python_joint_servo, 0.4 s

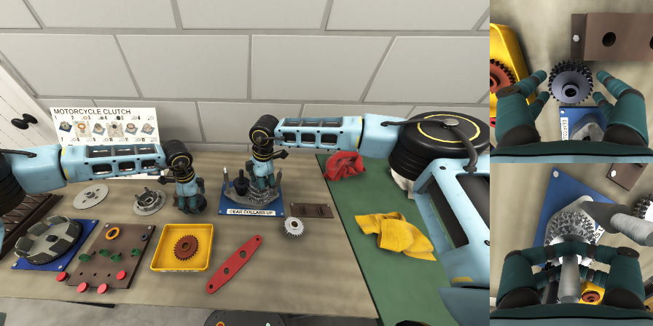R joints 102 23 -109 88 -79 76 42, 496 -70 99, 0 0 -100, -94 -35 0, 0, tips 19 -5 106, 19 5 108, -19 9 108, -19 -11 108. L joints 100 41 -116 102 -87 70 55, 468 166 47, 0 0 -100, 100 -8 0, 70, tips 19 43 131, 19 -43 131, -19 -43 131, -19 43 131. Torso joints 718. Base. Head -2 45. Camera 137 -3 561, 71 -3 -70, -4 -100 0
right.servo_j([1.772, 0.401, -1.906, 1.543, -1.378, 1.326, 0.733])
right.gripper.move(0.000)
right.move_thumb(0.019, -0.005, 0.106)
right.move_index(0.019, 0.005, 0.108)
right.move_middle(-0.019, 0.009, 0.108)
right.move_ring(-0.019, -0.011, 0.108)
left.servo_j([1.742, 0.717, -2.017, 1.789, -1.518, 1.215, 0.955])
left.gripper.move(0.070)
left.move_thumb(0.019, 0.043, 0.131)
left.move_index(0.019, -0.043, 0.131)
left.move_middle(-0.019, -0.043, 0.131)
left.move_ring(-0.019, 0.043, 0.131)
torso.move(0.718)
base.move(0.000, 0.000, 0.000)
head.move(-0.038, 0.778)

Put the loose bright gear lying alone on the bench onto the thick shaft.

right.servo_j([1.766, 0.395, -1.913, 1.536, -1.379, 1.318, 0.811])
right.gripper.move(0.001)
right.move_thumb(0.019, 0.002, 0.100)
right.move_index(0.019, -0.010, 0.094)
right.move_middle(-0.019, -0.007, 0.094)
right.move_ring(-0.019, 0.006, 0.093)
left.servo_j([1.742, 0.716, -2.017, 1.787, -1.517, 1.215, 0.954])
left.gripper.move(0.071)
left.move_thumb(0.019, 0.044, 0.131)
left.move_middle(-0.019, -0.044, 0.131)
